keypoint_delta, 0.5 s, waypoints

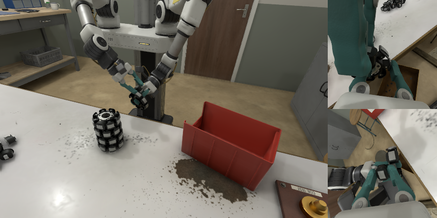R -91 313 598, 68 73 -1, -52 47 -71, 23. L -96 375 595, -58 43 -69, -44 55 71, 29. Camera 1183, 2 57 82, 100 -4 0

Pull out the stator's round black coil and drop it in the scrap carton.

R483474503488511484512489517 L500497497517489480493521520
